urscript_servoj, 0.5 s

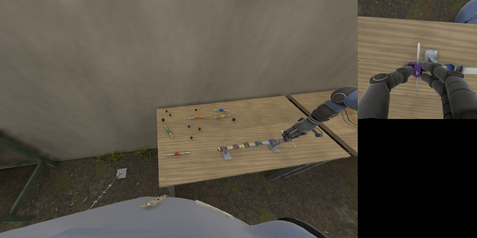R joints 101 72 -122 92 -68 2 3, 669 -676 121, 1 0 -100, -29 96 0, 17, tips 0 -20 177, 15 20 178, -15 20 178. Torso joints 856. Base. Camera 132 2 827, 63 10 -77, 16 -99 -1
servoj([1.7578, 1.2566, -2.1222, 1.6094, -1.1854, 0.0378, 0.0499])
rq_move(226)
set_thumb([0.000, -0.020, 0.177])
set_index([0.015, 0.020, 0.178])
set_middle([-0.015, 0.020, 0.178])
set_torso([0.856])
set_base([0.000, 0.000, 0.0000])

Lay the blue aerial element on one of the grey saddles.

servoj([1.8207, 1.1995, -2.1394, 1.6265, -1.2212, 0.0669, 0.0636])
rq_move(213)
set_thumb([0.000, -0.025, 0.177])
set_index([0.015, 0.023, 0.178])
set_middle([-0.015, 0.023, 0.178])
set_torso([0.852])
set_base([0.000, 0.000, 0.0013])
